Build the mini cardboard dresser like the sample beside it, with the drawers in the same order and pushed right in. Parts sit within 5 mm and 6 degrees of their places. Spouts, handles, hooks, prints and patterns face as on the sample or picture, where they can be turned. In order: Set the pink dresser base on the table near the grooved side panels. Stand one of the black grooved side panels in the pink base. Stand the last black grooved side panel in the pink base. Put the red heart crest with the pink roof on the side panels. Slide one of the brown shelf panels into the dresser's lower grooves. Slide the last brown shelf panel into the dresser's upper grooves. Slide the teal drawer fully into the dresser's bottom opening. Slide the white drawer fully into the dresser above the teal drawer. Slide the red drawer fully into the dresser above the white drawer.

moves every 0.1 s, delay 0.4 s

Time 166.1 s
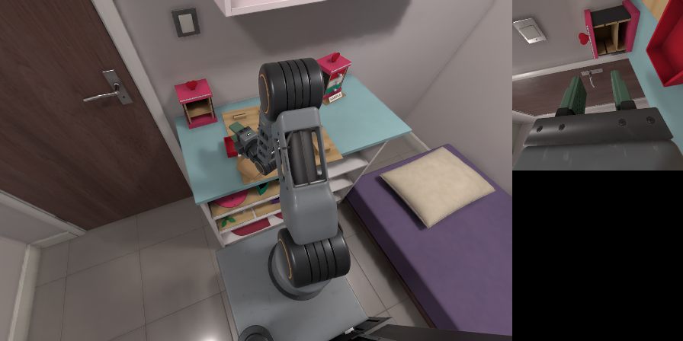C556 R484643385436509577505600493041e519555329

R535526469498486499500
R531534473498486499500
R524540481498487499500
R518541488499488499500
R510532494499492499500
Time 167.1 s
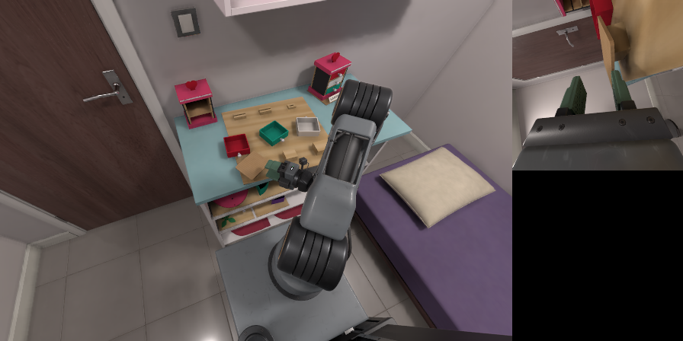C556 R510665361412513545510599491041e555574338

hold
R498500501
R496501502500500501500
R491503504
R487504506500501501500
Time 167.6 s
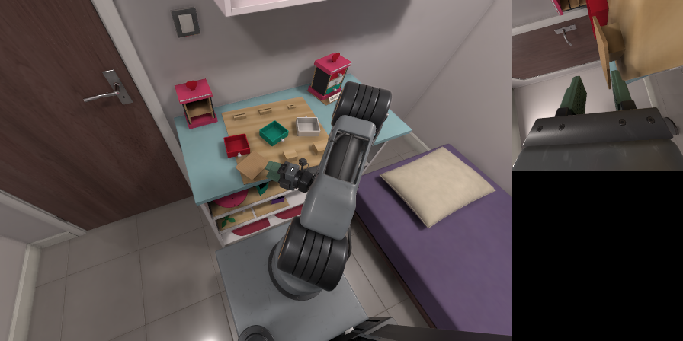C556 R511666361412514545511599491041e555574338

R484505507
R484506508
R488505506
R493503504
hold
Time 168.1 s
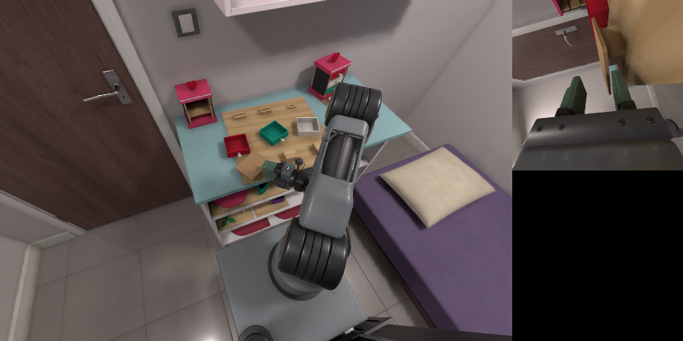C556 R505667363412513546509599490041e550576341

hold
R500500500500500500460
hold
hold
hold
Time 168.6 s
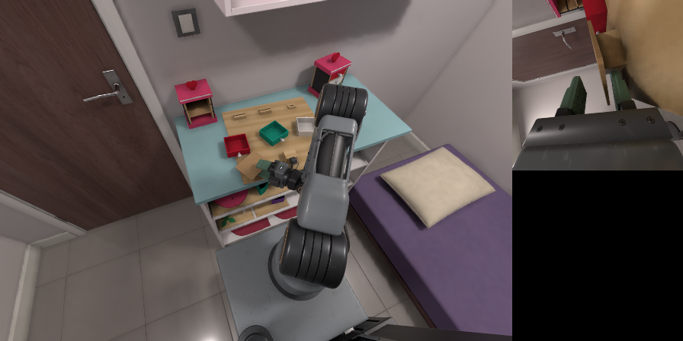C556 R502669365412513546509599490041e546578343

hold
hold
hold
hold
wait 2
R499498500
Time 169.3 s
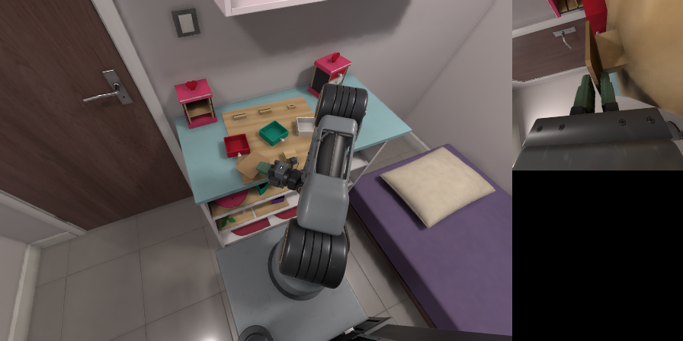C556 R502669365412513546509599490004e546578343

R497491502
R494483505
R486479510500502501500
R477478516501504501500
R467478523502506501500
R461479527502508501500
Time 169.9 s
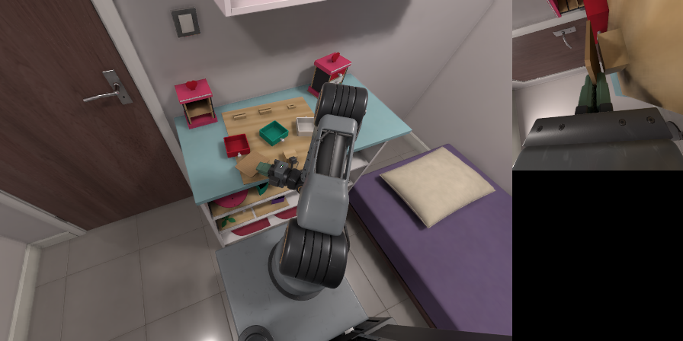C556 R501666366412513546509599491004e544574342

R459481529502509502500
R458484530502509502500
R457488531502509502500
R456491532503510502500
R457495532503510501500
